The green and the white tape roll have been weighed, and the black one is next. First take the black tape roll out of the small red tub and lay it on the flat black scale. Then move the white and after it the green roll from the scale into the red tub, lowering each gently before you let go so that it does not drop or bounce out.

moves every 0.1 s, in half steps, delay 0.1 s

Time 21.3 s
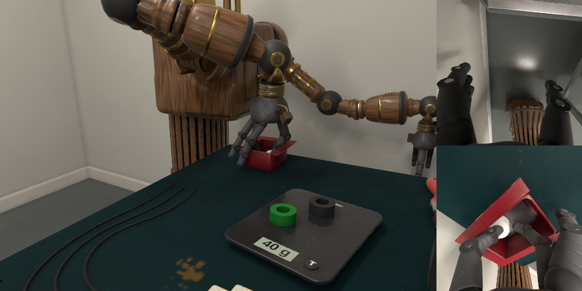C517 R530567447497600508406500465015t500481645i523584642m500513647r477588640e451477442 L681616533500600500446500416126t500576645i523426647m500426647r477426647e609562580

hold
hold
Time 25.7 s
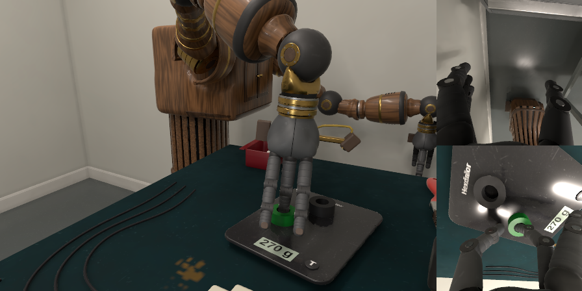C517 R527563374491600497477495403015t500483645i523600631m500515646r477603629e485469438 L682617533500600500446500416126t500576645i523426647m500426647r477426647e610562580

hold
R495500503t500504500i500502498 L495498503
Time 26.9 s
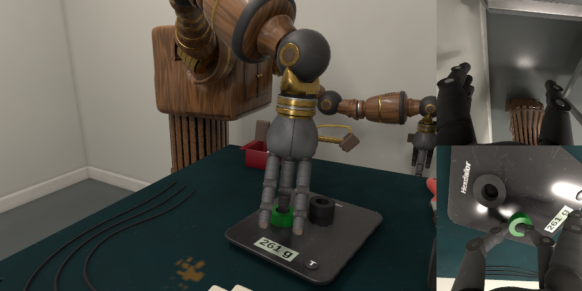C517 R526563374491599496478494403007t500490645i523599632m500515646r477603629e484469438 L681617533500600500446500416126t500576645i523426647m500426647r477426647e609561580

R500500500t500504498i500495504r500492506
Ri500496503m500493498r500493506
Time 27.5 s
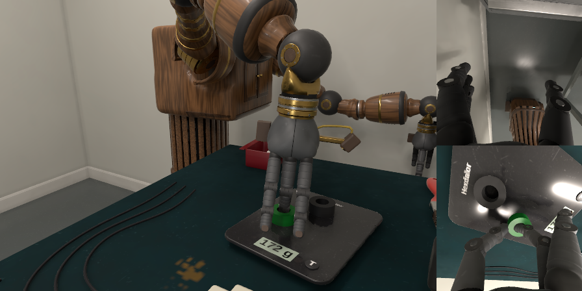C517 R526563374491600497478495403006t500490644i523588641m500514646r477589639e484469438 L681617533500600500446500416126t500576645i523426647m500426647r477426647e609561580

R499466504r500494503 L499498502
R500454515t500504499m500494498
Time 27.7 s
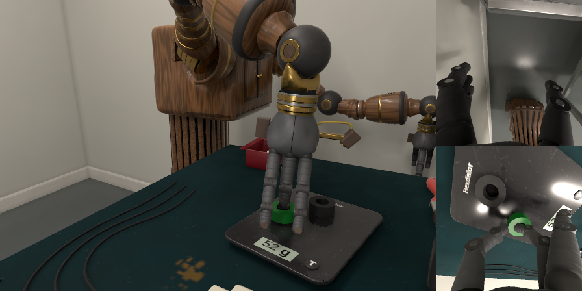C517 R526560374491600497478495403006t500490644i523588641m500514646r477589639e483468439 L681616533500600500446500416126t500576645i523426647m500426647r477426647e609562580

R499454531t500502499i500505496m500496498r500497502
R499464556i500507495r500502499
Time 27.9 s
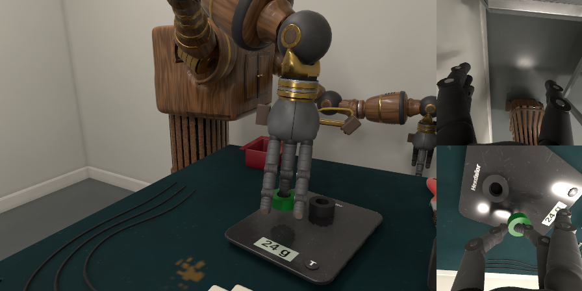C517 R527554377491600496478494403006t500490645i523588641m500514646r477584642e480465440 L681616533500600500446500416126t500576645i523426647m500426647r477426647e609562580

R501476578500502500500m500496499r500504498
R500484592i500507495r500504498 L500500500
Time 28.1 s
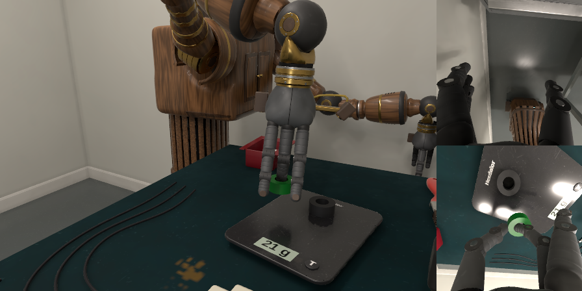C517 R527552386491600496477494403007t500490644i523590639m500514646r477587641e472463442 L681616533500600500446500416126t500576645i523426647m500426647r477426647e609562580

R499488602
R501492605502502501500
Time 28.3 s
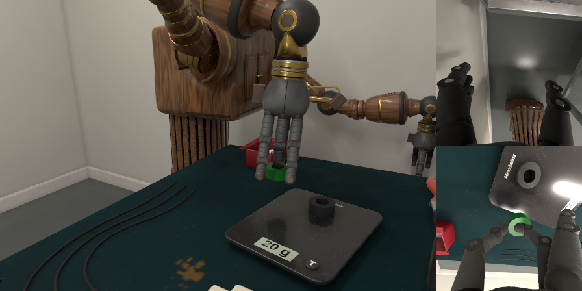C517 R527551397491599496477494403007t500490644i523592638m500514647r477589639e464464443 L681617533500600500446500416126t500576645i523426647m500426647r477426647e609561580

R500494605t500503499m500495498
R500498605t500504499m500494498
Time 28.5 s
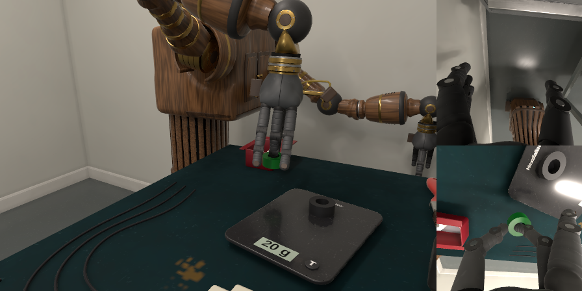C517 R527550411491599496476494403007t500490644i523593638m500514646r477590639e457466444 L681617533500600500446500416126t500576645i523426647m500426647r477426647e609561580

R501500605i500501499m500493497r500499500
R498502606502502501500t500505498m500492497r500498501
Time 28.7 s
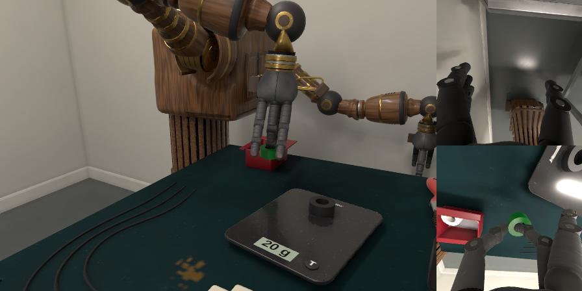C517 R527550423491599496476494403006t500490645i523592638m500514646r477589639e453468445 L681617533500600500446500416126t500576645i523426647m500426647r477426647e609562580

R497504604i500499500r500497502
R498504594i500501499m500493498r500496502
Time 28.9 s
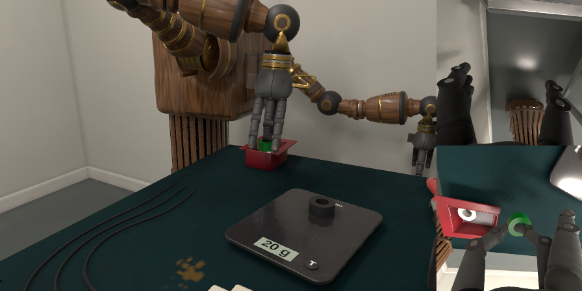C517 R527550432491599496476494403006t500490644i523590639m500514646r477588640e450470445 L681617533500600500446500416126t500576645i523426647m500426647r477426647e609562580

R499506582m500492497r500496502
R502506561
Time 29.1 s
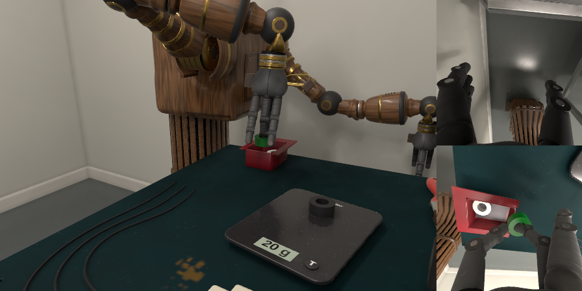C517 R526551443490599496475494403006t500490644i523588641m500514646r477585642e450468447 L681616533500600500446500416126t500576645i523426647m500426647r477426647e609562580

R501504542r500498501
R502502521t500504499m500493498 L500500500
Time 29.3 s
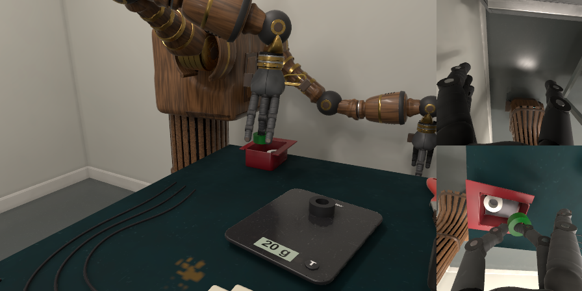C517 R526552446490599496475494403006t500490644i523588641m500514646r477584642e451465448 L681617533500600500446500416126t500576645i523426647m500426647r477426647e609562580

Rt500502499i500505496m500496498r500501499
R500500500i500506496r500504498
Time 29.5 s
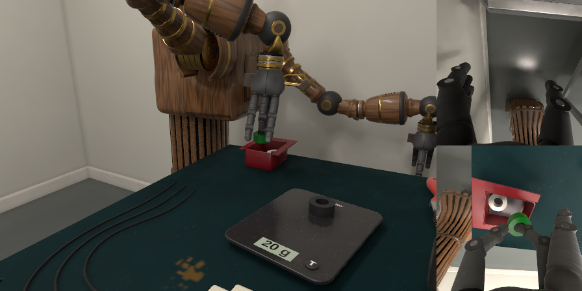C517 R526552447490599497475494403006t500490645i523588641m500514646r477584642e452464448 L681616533500600500446500416126t500576645i523426647m500426647r477426647e609562580

Ri500507495r500505497
Rr500505497 L499500502
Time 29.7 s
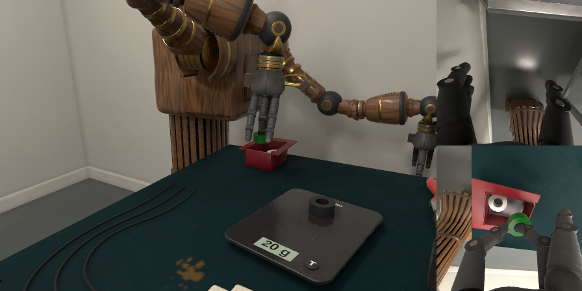C517 R527552447490599497476495403007t500490644i523592638m500514646r477587640e452464448 L681617534500600500446500416126t500576645i523426647m500426647r477426647e609562580

R501506503501502509500 L499498502
R504518501503504516500 L501498498
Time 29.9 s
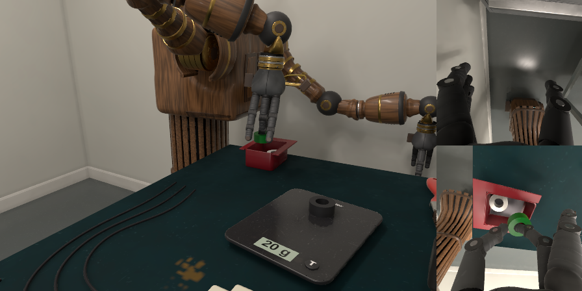C517 R526552447488599497475495403007t500490644i523592638m500514646r477589639e456459449 L681616534500600500446500416126t500576645i523426647m500426647r477426647e609562581

R504534501503502511500
R496546499 L501502496
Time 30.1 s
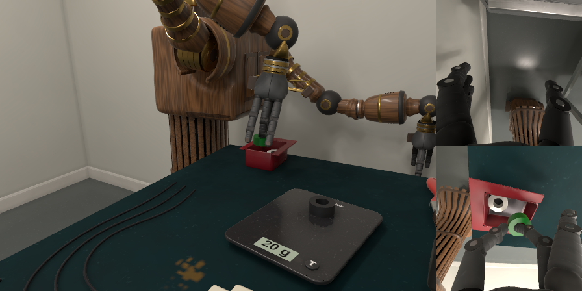C517 R527556447482598498475494403007t500490644i523592638m500514646r477589639e464453450 L682617534500600500446500416126t500576645i523426647m500426647r477426647e609561580

R487544496502500501500
R490536497
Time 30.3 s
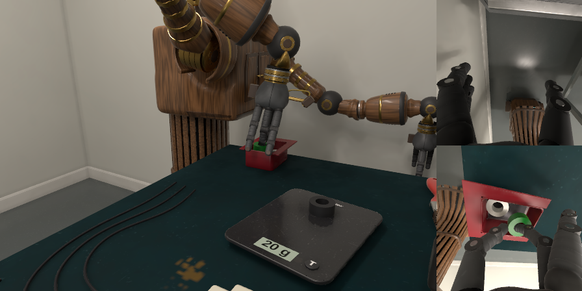C517 R526561447482598500475495403007t500490644i523592638m500514646r477589639e464457448 L681616533500600500446500416126t500576645i523426647m500426647r477426647e609561580

R500526500
R503518503
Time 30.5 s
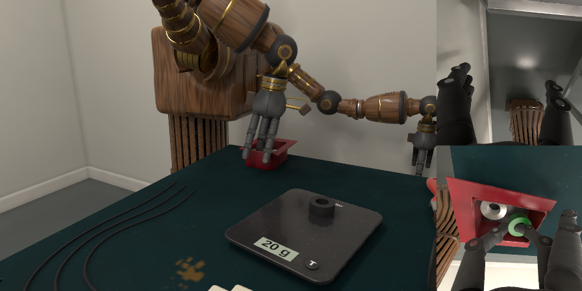C517 R526564447482598500475495403007t500490644i523592638m500514646r477589639e465459446 L681616533500600500446500416126t500576645i523426647m500426647r477426647e609561580

R499512502
R496508499
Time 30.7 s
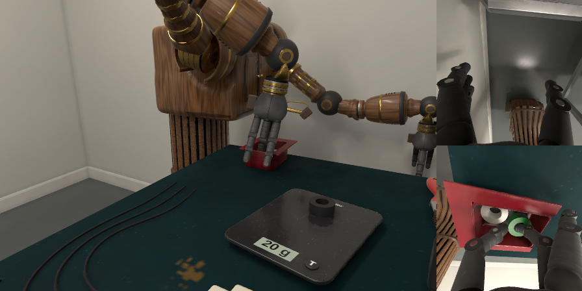C517 R526566447482598499475495403007t500490644i523592638m500514646r477589639e466459446 L681616533500600500446500416126t500576645i523426647m500426647r477426647e609561580

hold
hold
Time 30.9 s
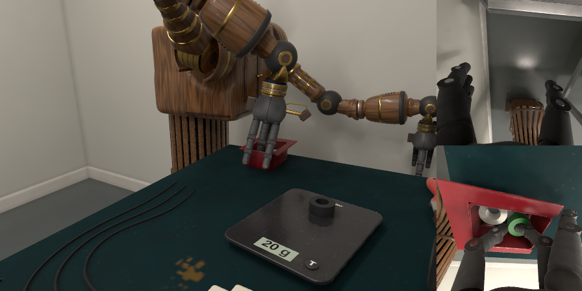C517 R525566446482598499475495403007t500490644i523593638m500514646r477589639e466460446 L681616533500600500446500416126t500576645i523426647m500426647r477426647e609562580

hold
hold
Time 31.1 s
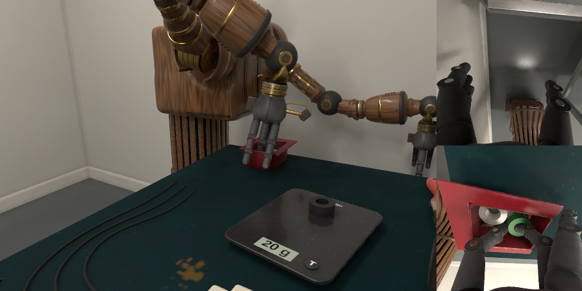C517 R526566446482598499475495403007t500490644i523593638m500514646r477589639e466460445 L681617533500600500446500416126t500576645i523426647m500426647r477426647e609562580

R499500502t500501500m500497500r500501500
Rt500501500i500501500m500499500r500501500
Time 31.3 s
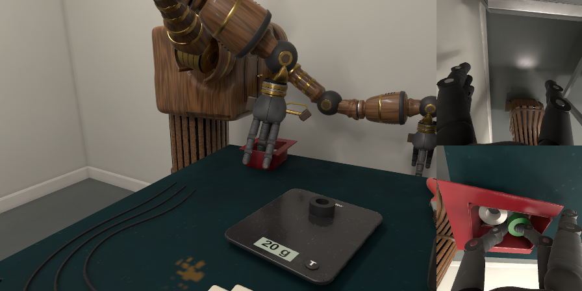C517 R525566447482598499475495403007t500490644i523593638m500514646r477590639e466459446 L681616533500600500446500416126t500576645i523426647m500426647r477426647e609562580

R500498500t500499500m500501500r500499500
R500492500t500499500r500499500
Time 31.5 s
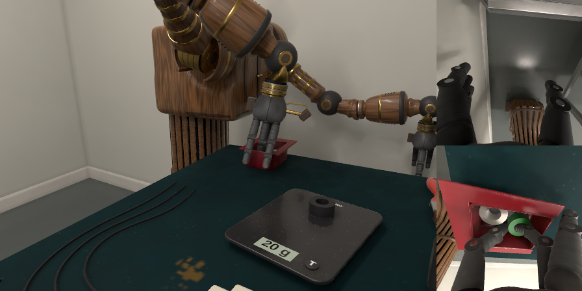C517 R526566447482598499475495403008t500489645i523592638m500515647r477590639e466459446 L681617533500600500446500416126t500576645i523426647m500426647r477426647e609562580

R500486500i500500501
R500478500i500498502
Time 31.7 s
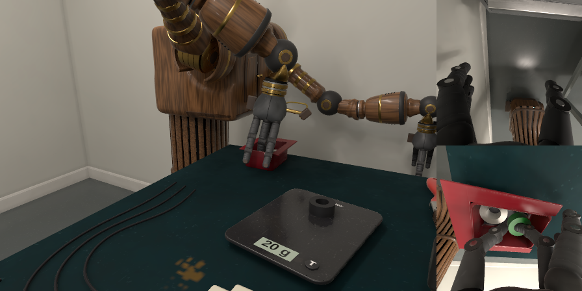C517 R526565447482598499475495403010t500489645i523593637m500516646r477589639e465459446 L681617533500600500446500416126t500576645i523426647m500426647r477426647e609562580

R499470502i500498501
R499466502i500499500
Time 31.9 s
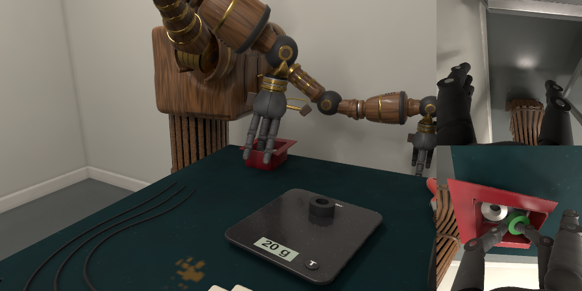C517 R526562447482598499475495403010t500488645i523591638m500516646r477589638e464458447 L681617533500600500446500416126t500576645i523426647m500426647r477426647e609562580

R500472500i500501499m500500499
R498486499t500496500i500505497r500503498
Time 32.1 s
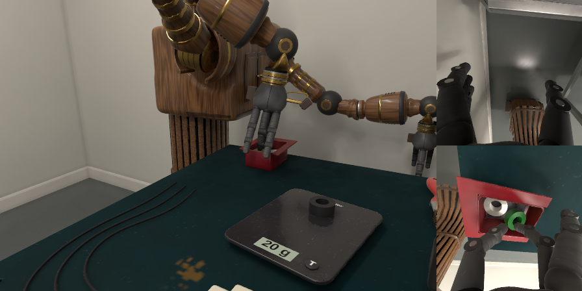C517 R526558447482598499475495403010t500488645i523592638m500516646r477590638e463457448 L681616533500600500446500416126t500576645i523426647m500426647r477426647e609562580

Ri500507495m500498500r500507495
Ri500508494r500510493
